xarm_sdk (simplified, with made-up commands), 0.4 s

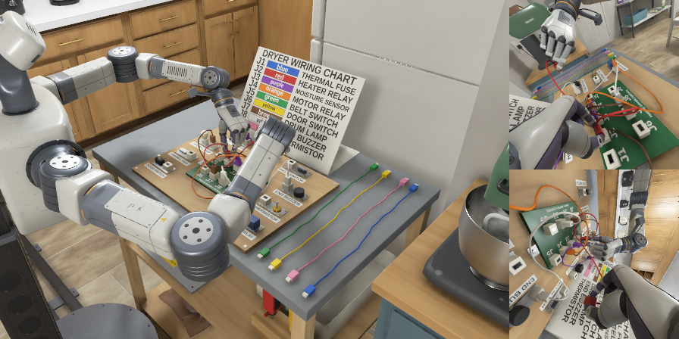R 607 -258 152, 76 13 -64, -18 98 0, 4, tips 16 33 124, 16 60 125, 7 44 66, -10 42 59, -22 41 53. L 547 -77 67, -20 -7 -98, -18 98 -3, 3, tips 17 -33 124, 16 -58 126, 7 -45 63, -11 -43 56, -22 -42 51. Base. Camera -27 -1065 789, 46 68 -57, 82 -57 -2
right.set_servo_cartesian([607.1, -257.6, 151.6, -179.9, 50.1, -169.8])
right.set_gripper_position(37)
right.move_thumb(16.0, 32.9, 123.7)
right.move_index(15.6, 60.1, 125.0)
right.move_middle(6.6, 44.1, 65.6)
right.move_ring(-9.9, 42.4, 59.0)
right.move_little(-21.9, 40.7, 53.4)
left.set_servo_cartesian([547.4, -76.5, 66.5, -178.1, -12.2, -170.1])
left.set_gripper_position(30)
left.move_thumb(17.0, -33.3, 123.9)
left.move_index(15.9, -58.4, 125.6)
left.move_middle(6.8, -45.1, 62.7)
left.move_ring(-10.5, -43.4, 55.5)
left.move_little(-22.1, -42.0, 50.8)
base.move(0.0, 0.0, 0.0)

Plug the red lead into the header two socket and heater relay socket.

right.set_servo_cartesian([607.4, -257.6, 151.5, -179.9, 50.1, -169.9])
right.set_gripper_position(0)
right.move_thumb(16.4, 38.4, 122.9)
right.move_index(16.7, 54.6, 124.0)
right.move_middle(6.6, 44.1, 65.7)
right.move_little(-21.6, 40.7, 53.6)
left.set_servo_cartesian([548.3, -77.7, 62.4, -177.9, -13.4, -170.8])
left.set_gripper_position(0)
left.move_thumb(17.0, -51.1, 118.0)
left.move_index(18.8, -41.6, 118.7)
left.move_middle(6.8, -45.3, 63.3)
left.move_ring(-10.3, -42.9, 55.6)
left.move_little(-21.6, -42.0, 50.8)
base.move(0.0, -0.1, 0.0)
